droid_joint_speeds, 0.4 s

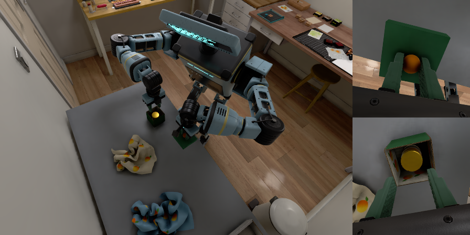R joints 132 30 -92 111 -81 90 5, 453 -93 131, 1 0 -100, -97 24 -1, 47. L joints 134 36 -93 106 100 -92 56, 488 144 145, 0 0 -100, -26 -97 0, 23. Torso joints 332. Base. Camera 861 331 930, -45 -31 -84, -62 79 5

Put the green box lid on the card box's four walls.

[-0.01, 0.07, -0.01, -0.36, -0.02, 0.06, -0.80, 0.57, 0.04, -0.34, 0.00, 0.00, 0.05, 0.08, 0.35, 0.89, -0.005, 0.000, 0.000, 0.000]
